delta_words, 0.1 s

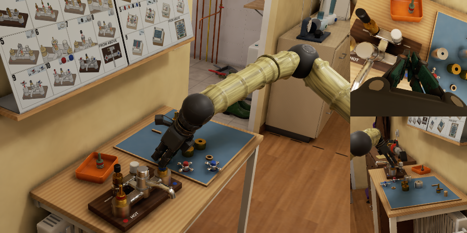R -22 666 1004, -42 87 27, 56 0 83, 7. Base. Camera 781, 1 46 89, 100 -3 0

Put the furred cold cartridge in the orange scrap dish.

R left 1 up 15 tipaway 0 close 7 B500500500
